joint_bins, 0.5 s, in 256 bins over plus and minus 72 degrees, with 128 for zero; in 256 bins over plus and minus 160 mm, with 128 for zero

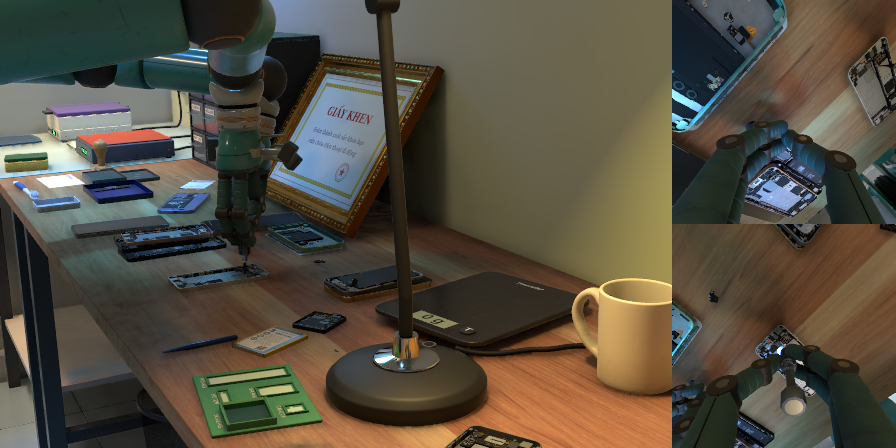R joints 120 52 -94 100 97 -73 -154, 505 -83 65, 1 0 -100, -69 -72 -1, 3, tips 0 -10 145, 12 9 146, -12 12 145. L joints 104 39 -73 67 -78 90 -89, 549 66 34, -28 -12 -95, -70 -65 29, 0, tips 0 6 145, 12 -4 146, -12 -3 146. Torso joints 380. Base. Camera 71 -1256 391, 43 87 -25, 90 -45 -2

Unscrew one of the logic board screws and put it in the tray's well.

128 128 128 128 128 128 128 0 128 128 128 128 128 128 128 128 128 128 128 128 128 128 128 128 0 128 128 128 128 128 128 128 128 128 128 128 128 128
